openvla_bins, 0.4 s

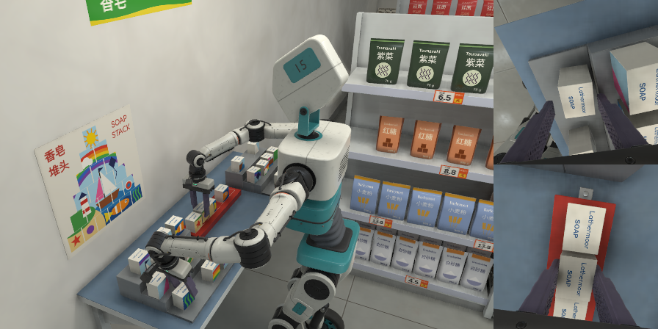R -198 204 1701, 3 88 48, -91 -18 38, 46. L -207 415 1315, 19 71 68, -85 -23 47, 66. Base. Camera 1059, -2 -88 -48

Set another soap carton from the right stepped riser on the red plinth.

128 134 131 128 128 128 131 128 132 130 128 128 128 79 128 128 128
